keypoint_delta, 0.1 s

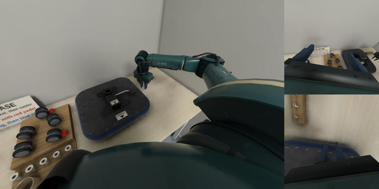R 11 429 491, 6 99 9, 82 1 -57, 22. L -529 3 13, -28 40 87, 96 7 28, 110. Base. Head -34 46. Camera 519, 0 72 69, 100 0 0

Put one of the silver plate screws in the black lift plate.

R500502502500500499500500499 L500500503500501500500501500 B529478499 E501500
